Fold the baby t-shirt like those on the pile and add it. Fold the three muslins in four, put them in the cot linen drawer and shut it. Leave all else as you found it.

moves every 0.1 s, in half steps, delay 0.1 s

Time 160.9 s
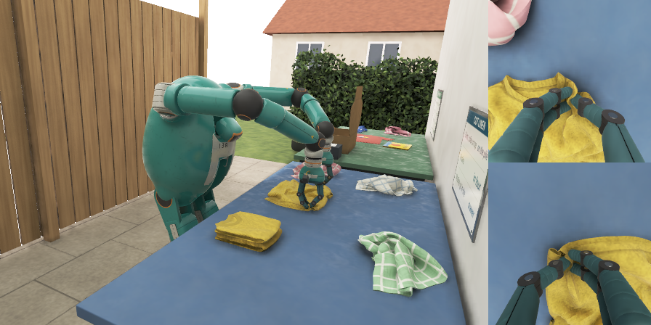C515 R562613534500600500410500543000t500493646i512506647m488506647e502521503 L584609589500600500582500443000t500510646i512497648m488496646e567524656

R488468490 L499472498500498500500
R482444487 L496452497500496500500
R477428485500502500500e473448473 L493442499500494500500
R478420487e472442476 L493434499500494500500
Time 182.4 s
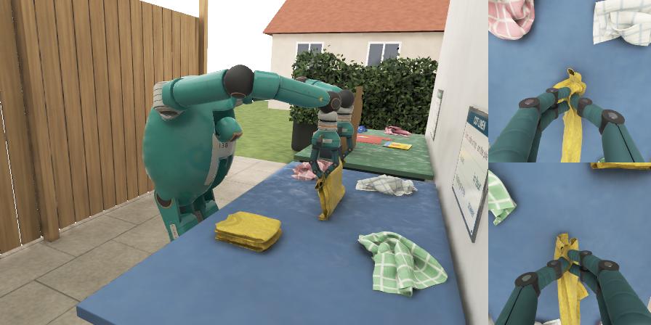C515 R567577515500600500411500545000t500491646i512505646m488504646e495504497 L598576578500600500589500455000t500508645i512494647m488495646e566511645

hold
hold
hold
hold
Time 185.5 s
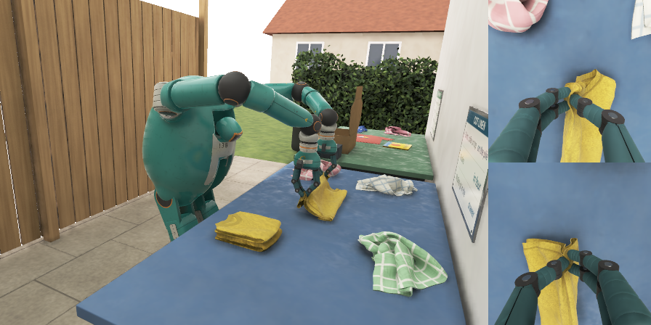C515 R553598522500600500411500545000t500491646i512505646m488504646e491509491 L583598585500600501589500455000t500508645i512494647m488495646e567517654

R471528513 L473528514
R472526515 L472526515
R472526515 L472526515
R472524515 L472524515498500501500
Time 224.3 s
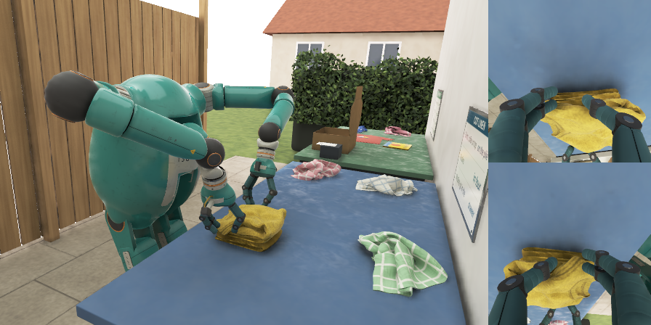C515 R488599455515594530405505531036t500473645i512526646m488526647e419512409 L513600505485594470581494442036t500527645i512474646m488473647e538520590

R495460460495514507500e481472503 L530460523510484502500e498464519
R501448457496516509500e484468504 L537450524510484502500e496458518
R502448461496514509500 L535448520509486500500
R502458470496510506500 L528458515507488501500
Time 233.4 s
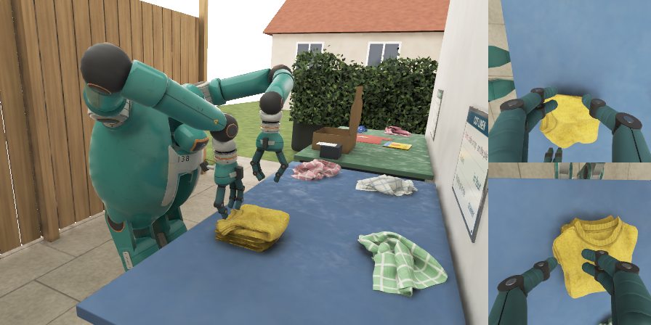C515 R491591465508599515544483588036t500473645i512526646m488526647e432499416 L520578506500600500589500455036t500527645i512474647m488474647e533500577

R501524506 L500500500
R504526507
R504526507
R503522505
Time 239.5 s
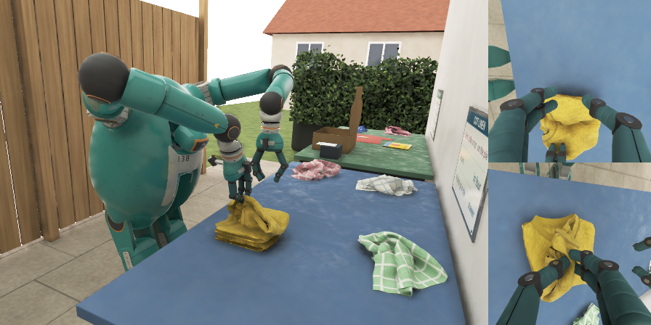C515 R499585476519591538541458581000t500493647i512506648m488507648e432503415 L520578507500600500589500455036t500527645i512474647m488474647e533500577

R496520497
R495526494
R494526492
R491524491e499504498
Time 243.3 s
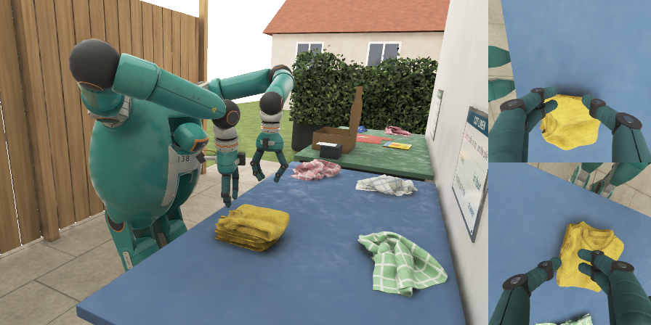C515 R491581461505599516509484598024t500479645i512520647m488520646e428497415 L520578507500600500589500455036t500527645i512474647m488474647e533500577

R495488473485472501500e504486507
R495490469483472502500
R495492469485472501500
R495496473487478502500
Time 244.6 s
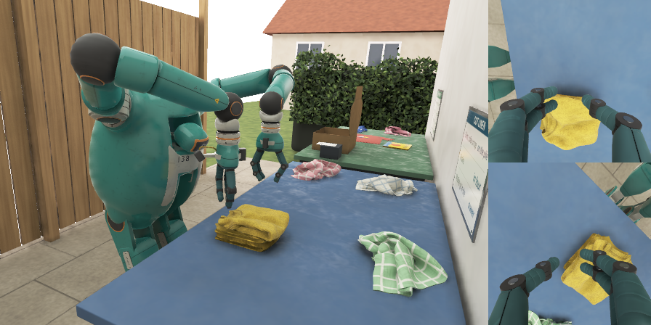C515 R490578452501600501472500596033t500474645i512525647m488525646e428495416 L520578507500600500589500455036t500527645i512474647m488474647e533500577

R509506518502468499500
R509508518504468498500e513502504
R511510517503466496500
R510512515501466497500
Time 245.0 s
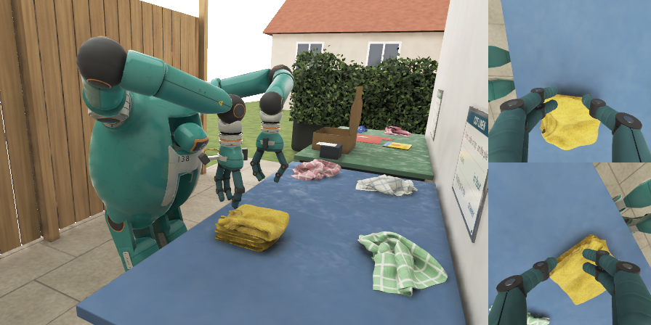C515 R492579456502600502450499587038t500472645i512527647m488527646e431496417 L520578507500600500589500455036t500527645i512474647m488474647e533500577

R508514516501468497500
R510516515503468496500
R510518515503466496500
R510518515503468496500
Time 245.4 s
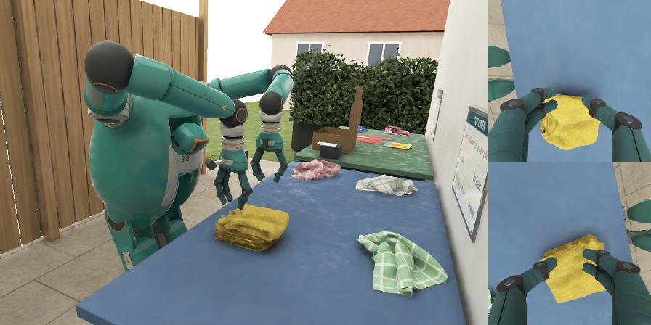C515 R494582459503600505430499571038t500472645i512527647m488527646e434498417 L520578507500600500589500455036t500527645i512474647m488474647e533500577

R508520516501468497500
R508522516501468497500e516510505
R508526516502476499500e516510505
R507530514502486499500e519514506
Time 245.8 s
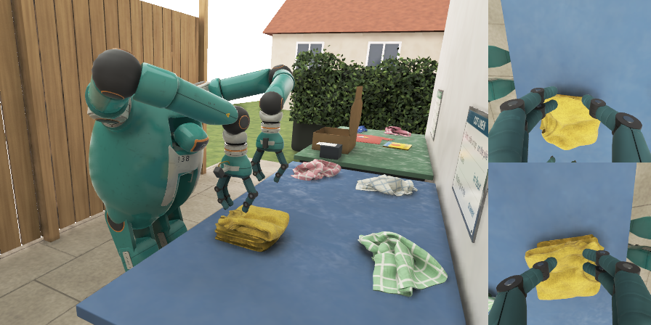C515 R496587463504600507414500551038t500472645i512527647m488527646e437501417 L520578507500600500589500455036t500527645i512474647m488474647e533500577

R505536511
R504534507500498500500
R503532501
R500530500
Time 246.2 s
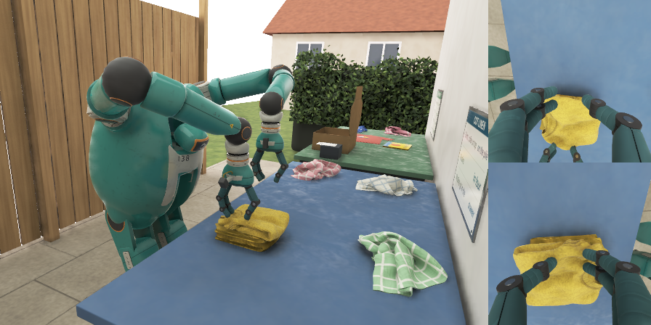C515 R497594465504600508411500545038t500472645i512527647m488527646e441505419 L520578507500600500589500455036t500527645i512474647m488474647e533500577

R498528501
R500522500
R500516500
R500512500
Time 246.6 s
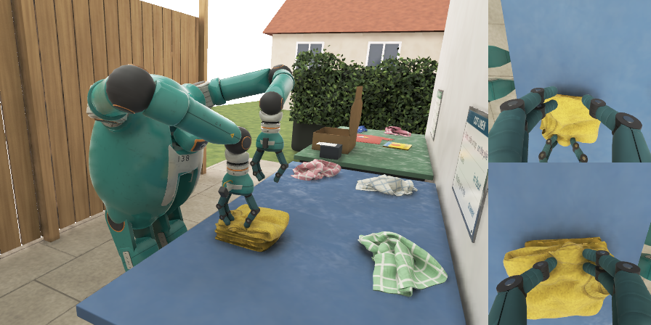C515 R497600465504600508411500545038t500472645i512527647m488527646e443508419 L520578507500600500589500455036t500527645i512474647m488474647e533500577

Rt500499501
R499504498
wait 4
Rt500498500
hold
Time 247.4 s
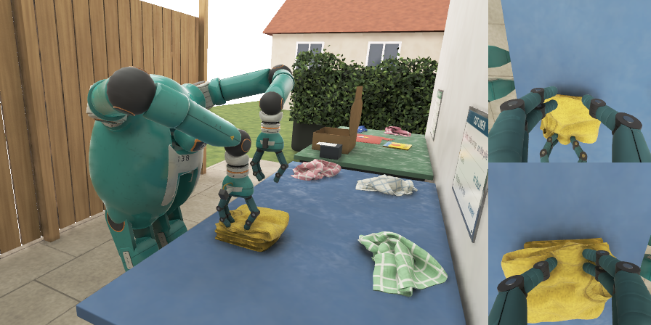C515 R497601465504600508411500545038t500472645i512527646m488527646e443509419 L520578507500600500589500455036t500527645i512474647m488474647e533500577

hold
R500496500t500498501
R500486500
R500474500t500498501
R500464500
R498460501t500501500
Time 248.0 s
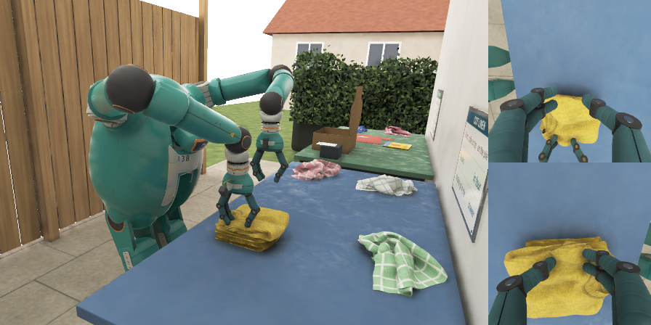C515 R497598465504600508411500545039t500471646i512527647m488527646e442508418 L520578506500600500589500455036t500527645i512474647m488474647e533500577

R498460501e492472502
R497460495498500501500
R495460487495500503500
R492458475495500503500
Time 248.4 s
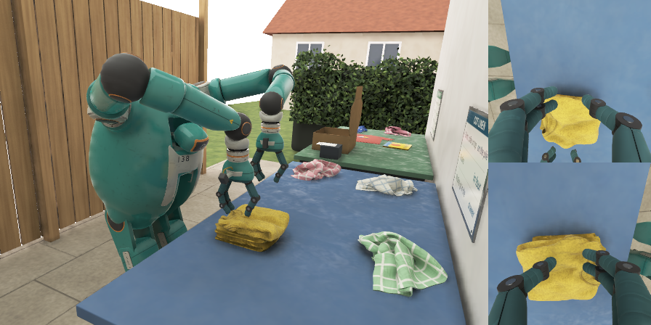C515 R497588464503600507411500545039t500471646i512527647m488527646e439501418 L520578507500600500589500455036t500527645i512474647m488474647e534500577

R486462464495500503500
R482462455495500503500
R482462451495500503500
R484468456495500503500
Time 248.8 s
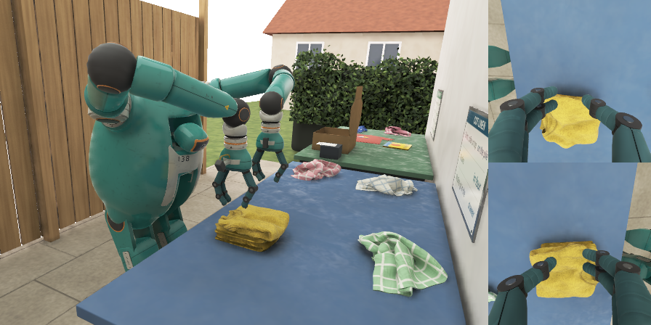C515 R494581457502600503411500545039t500471646i512527647m488527646e434498417 L520578507500600500589500455036t500527645i512474647m488474647e534500577

R487478466
R493490481
R497498495499500503500
hold
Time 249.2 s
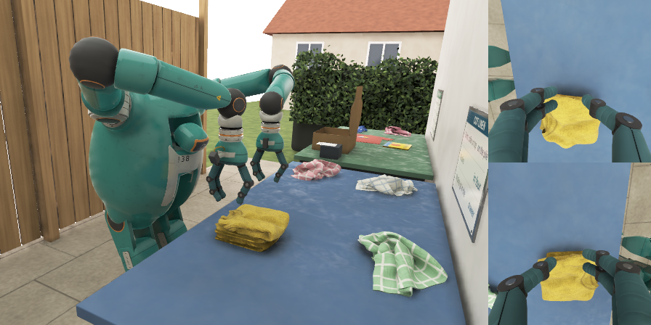C515 R492575450501600501411500545039t500471646i512527647m488527646e428496415 L520578507500600500589500455036t500527645i512474647m488474647e534500577

hold
B501500500
B510500500
B524500500
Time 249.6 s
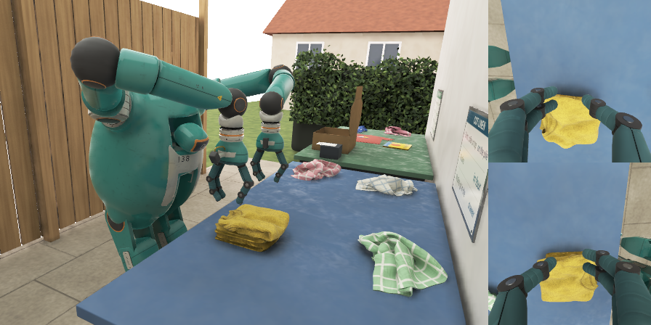C515 R492575450500600500411500545039t500471646i512527647m488527646e429496415 L520578507500600500589500455036t500527645i512474647m488474647e534500577

R507504496500500500500 B535500499
B536500499
B526500500
hold
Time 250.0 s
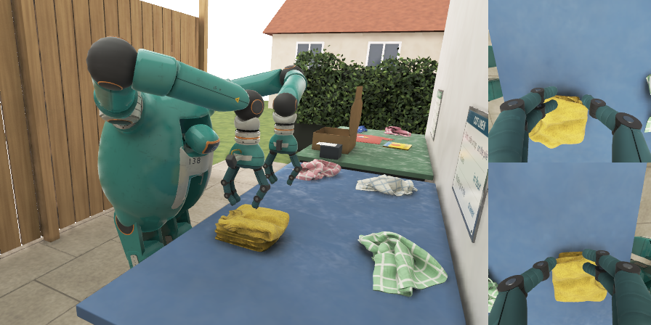C515 R504576444500600500411500545039t500471646i512527647m488527646e440497409 L532579500500600500589500455036t500527645i512474647m488474647e545501571

hold
hold
hold
hold
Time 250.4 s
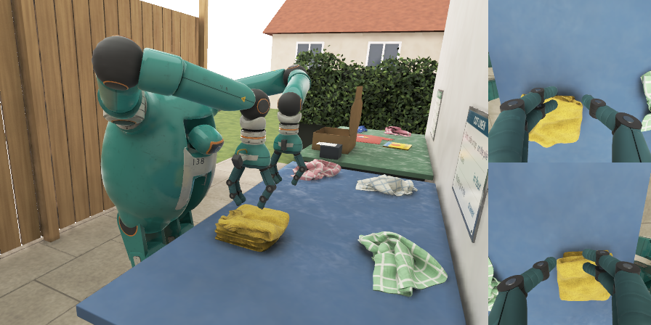C515 R504575443500600500411500545039t500471646i512527647m488527646e442496408 L533577500501600500589499455036t500527645i512474647m488474647e547500570

hold
hold
hold
hold
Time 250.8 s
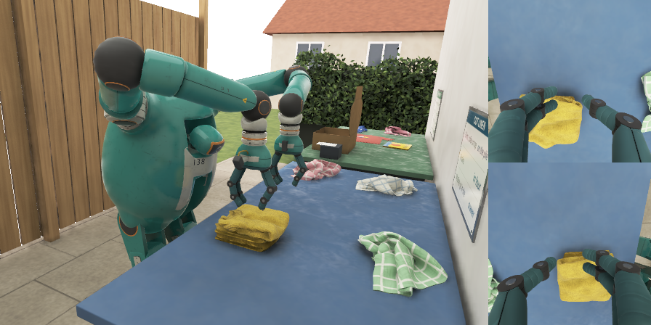C515 R505575443500600500411500545039t500471646i512527647m488527646e442496408 L534578500500600500589500455036t500527645i512474647m488474647e547500570

hold
R510500497501506497500t500502499i500499500
R520498494500514496500t500507498i500496499m500496499
R529500490501522493500t500503500i500497500m500497500
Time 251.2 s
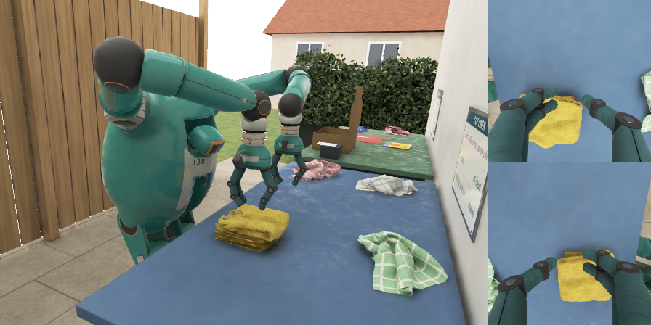C515 R506576443501600500412501547038t500472646i512527647m488527646e442497408 L534578499500600500589500455036t500527645i512474647m488474647e547500570

R538502487500528491500t500505499i500496499m500496499
R542502485500532491500t500499501i500500501m500499501
R543502487502532490500
R543502487501532488500
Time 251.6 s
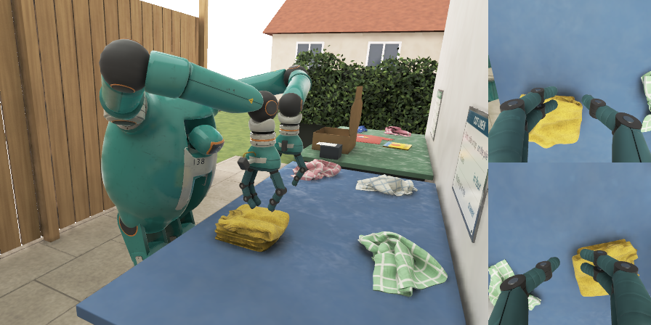C515 R514576440506600499423505564030t500477645i512524646m488524646e445497409 L534578499500600500589500455036t500527645i512474647m488474647e547500570

R545502486501532488500
R545504486501530488500t500499500e521500510
R545506486500530491500
R545506486500532491500
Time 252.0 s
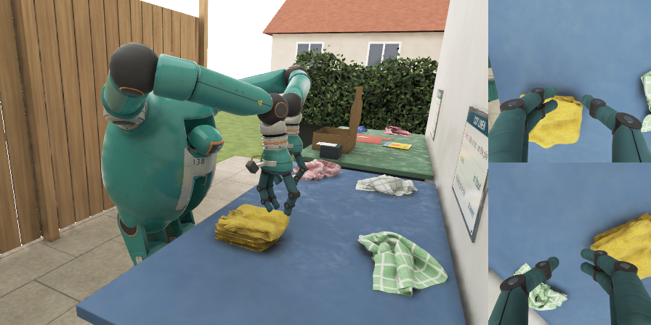C515 R524577437514599498441510580032t500475646i512525647m488524647e449498410 L534578499500600500589500455036t500527645i512474647m488474647e547500570

R545508486501532488500
R545506486501530488500
R545506486502530490500 L500498500
R545506488500530491500
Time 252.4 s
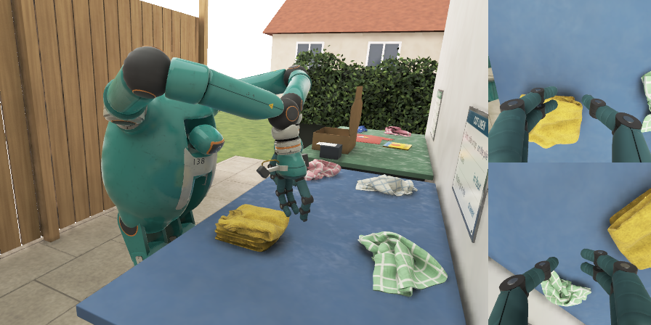C515 R535578433521598494465514593033t500474646i512525647m488524647e456501413 L534578499500600500589500455036t500527645i512474647m488474647e547500570

R547508487499532489500
R547508487501532488500e531504518
R547510487501530488500
R547510487503530487500
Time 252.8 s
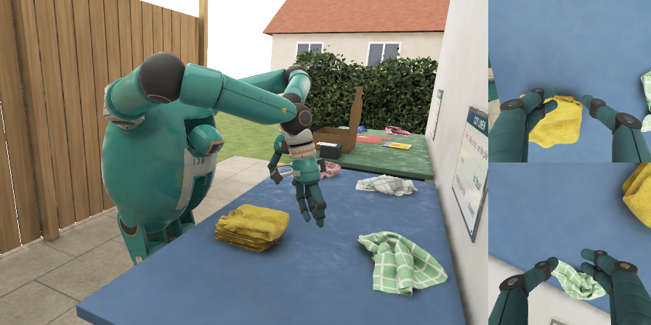C515 R545580430526596488490515598033t500474646i512525647m488524647e462502417 L534578499500600500589500455036t500527645i512474647m488474647e547500570

R547514487504530487500
R549520486504530487500
R549526486507528487500
R551530485506528486500
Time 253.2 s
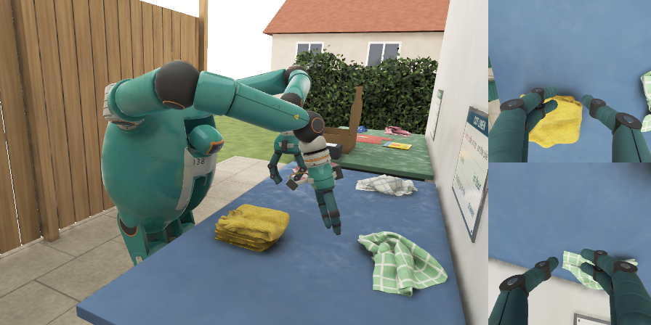C515 R556584427532594485514512598033t500474646i512525647m488524647e469508420 L534578499500600500589500455036t500527645i512474647m488474647e547500570

R551534485506530486500
R551538485506528486500e533532526
R549538486506528486500
R540530491505522488500
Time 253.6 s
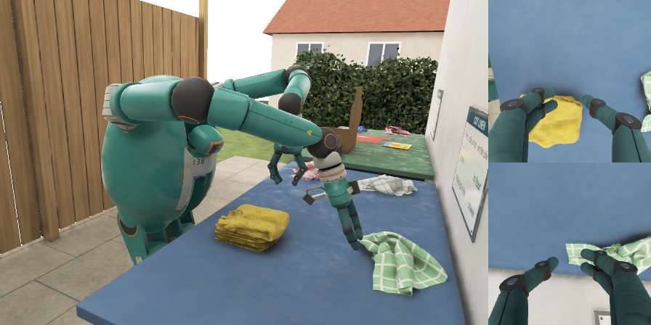C515 R566591424537591482533505594033t500474646i512525647m488524647e474513424 L534578499500600500589500455036t500527645i512474647m488474647e547500570

R528522493503516492500
R516510496502508495500
hold
hold
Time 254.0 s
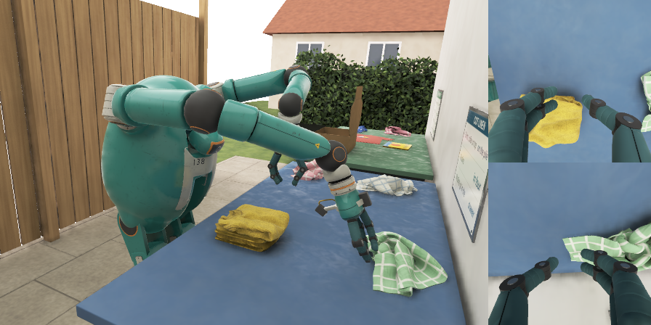C515 R573596423540589480545500589033t500474646i512525647m488524647e479519428 L534578499500600500589500455036t500527645i512474647m488474647e547500570

hold
R512512501502500499500
R526524502505500497500
R537536506511500495500
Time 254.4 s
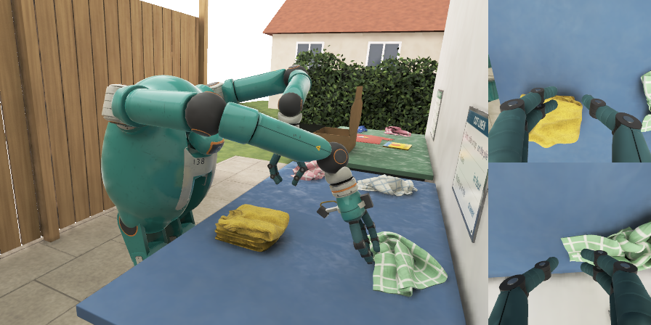C515 R576598423541589482545498589033t500474646i512525647m488524647e481522430 L534578500500600500589500455036t500527645i512474647m488474647e547500570

R541542506514500493500
R530544502512500494500
R518540500510500493500
R507534501
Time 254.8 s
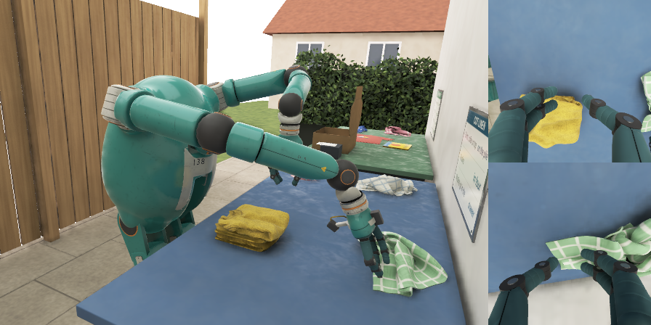C515 R582606424545589489545488589033t500474646i512525647m488524647e484532436 L534578500500600500589500455036t500527645i512474647m488474647e547500570

R502530499
R500524500
R500516500
hold
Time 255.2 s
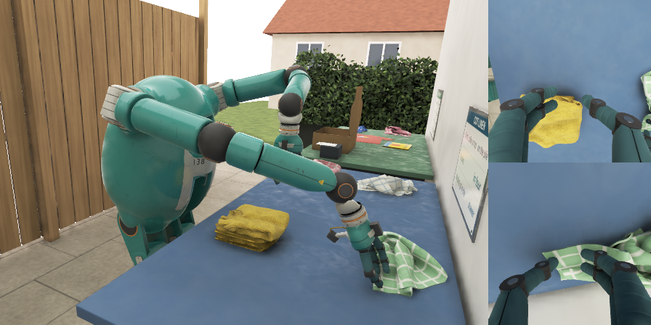C515 R583612424546588490545486588033t500474646i512525647m488524647e485537438 L534578500500600500589500455036t500527645i512474647m488474647e547500570

R500502500
hold
hold
R500504500
R500506500
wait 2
R500506500504500500500t500504500i500494499m500494499
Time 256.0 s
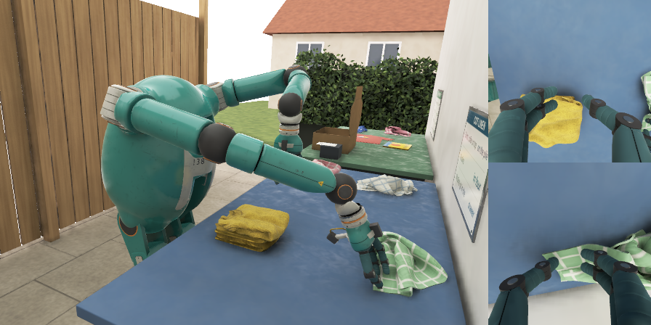C515 R583613424546588490545487588032t500475645i512525647m488524647e485538439 L534578500500600500589500455036t500527645i512474647m488474647e547500570

R500506500506500499500m500494500
R501506502505500497500i500494500
R502506504505500497500t500504500i500495500m500495500
R500506504505500497500t500504500i500496500m500495500
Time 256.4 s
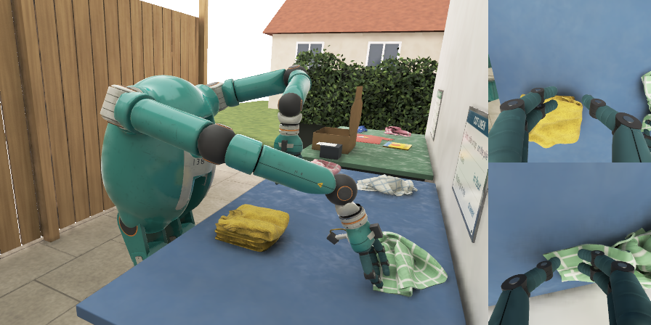C515 R583613423547588492545484588024t500478645i512520646m488519647e485538439 L534578499500600500589500455036t500527645i512474647m488474647e547500570

R500506504505500497500i500495500m500495500
R502504504506498499500t500504501i500495500m500495500
R501504502506498499500i500495500m500495500
R499504503505500497500t500504501i500495500m500494500
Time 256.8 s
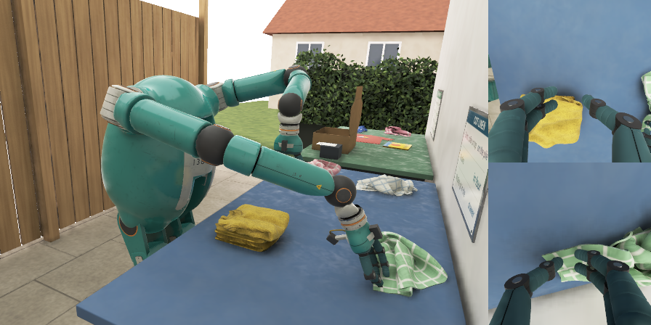C515 R583613424548587495544481588015t500482645i512514647m488514647e484539438 L534578499500600500589500455036t500527645i512474647m488474647e547500570

R499506503505500497500t500504500i500495500m500494500
R501506502505500497500t500505500i500495500m500494500
R501504502505500497500t500505500i500495500m500494500
Rt500504500i500495500m500494499
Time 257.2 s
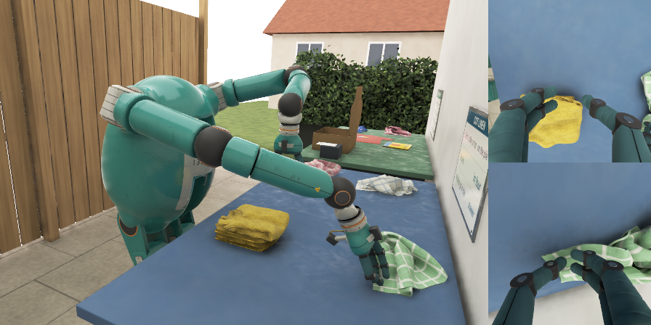C515 R583613424550586498544477587002t500488645i512508646m488507647e483540436 L534578500500600500589500455036t500527645i512474647m488474647e547500570

Rt500505500i500495500m500494499
Rt500505500i500495500m500496500
Rt500505500i500494500
Rt500505500
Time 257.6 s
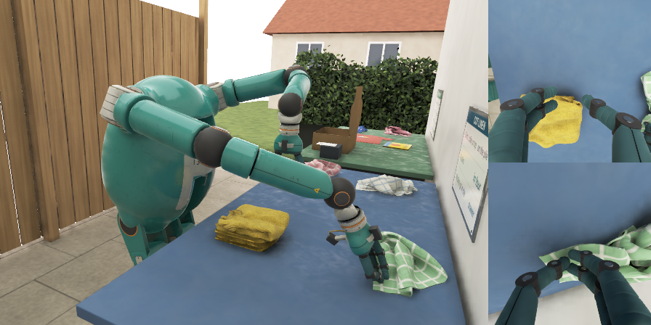C515 R583612424551586499544476587000t500493646i512506647m488502647e483540436 L534578500500600500589500455036t500527645i512474647m488474647e547500570

Rt500503499i500497499m500497499
R498508496t500512494i500489495m500489495
R495508498499500503500t500520488i500482490m500482490
R488508499499500507500t500524485i500478488m500479488
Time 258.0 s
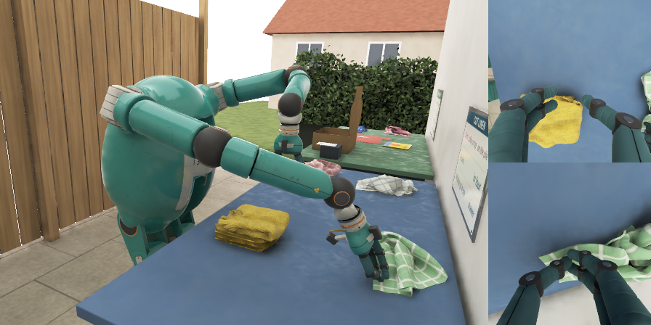C515 R583612425551586499544475587000t500497645i512503647m488501647e483540436 L534578500500600500589500455036t500527645i512474647m488474647e547500570

R479506504499500512500
R471506510500498513500t500521487i500481490
R468506512499498516500e496480488
R468504512500498518500
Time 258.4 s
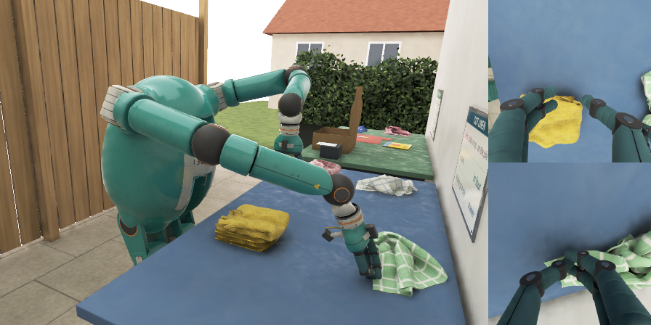C515 R578613426543590499545480587000t500498644i512501646m488500646e482536434 L534578499500600500589500455036t500527645i512474647m488474647e547500570

R468504512500498518500
R468504512499498516500t500496502i500503501m500503500
R468504512499498516500t500496501i500504501m500505500
R468504512500498518500t500496501i500504501
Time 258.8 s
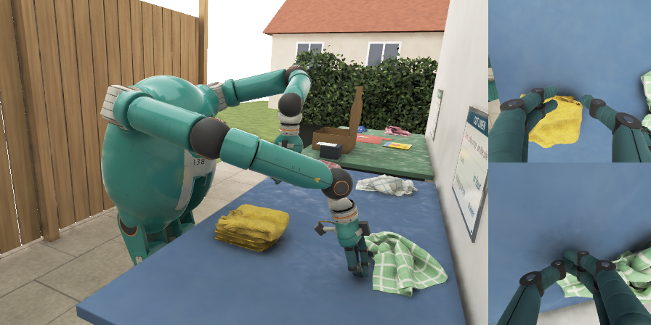C515 R571613429532595499546485588000t500496645i512503646m488503647e481533432 L534578500500600500589500455036t500527645i512474647m488474647e547500570

R468504512500498518500t500499500i500502500
R469504514499498516500t500500499i500500499m500500499
R469502514501498515500t500501499i500499499m500499499
R468502512501498515500i500499500
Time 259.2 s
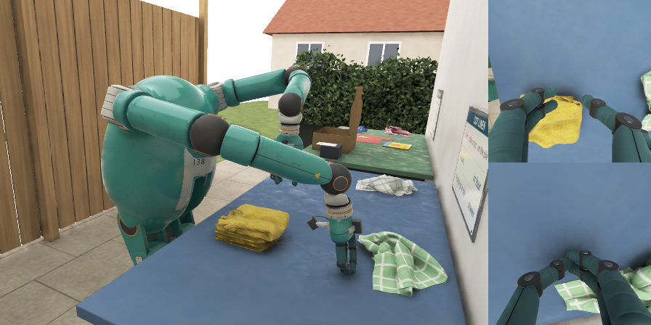C515 R564613432520598500546491588000t500496644i512504646m488504646e481532432 L534578500500600500589500455036t500527645i512474647m488474647e547500570

R470500511499498516500t500501500
R470500511499498516500m500499500
R472500515501498515500e505490504
R471500513501500515500
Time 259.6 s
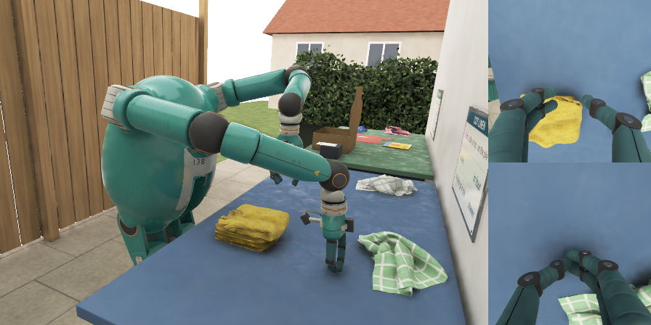C515 R558613434510599500546495589000t500496644i512504646m488504646e481531431 L534578500500600500589500455036t500527645i512474647m488474647e547500570

R474500511500500513500
R480502508499498512500
R489502505499498507500
hold
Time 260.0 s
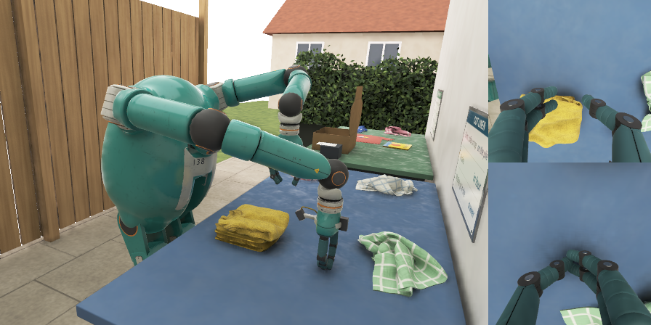C515 R552613436501600500545500589000t500496644i512504646m488504646e481529432 L534578499500600500589500455036t500527645i512474647m488474647e547500570

R498500501501500502500
hold
Li500501500
R499498498t500498500i500502500m500502500 L510504497
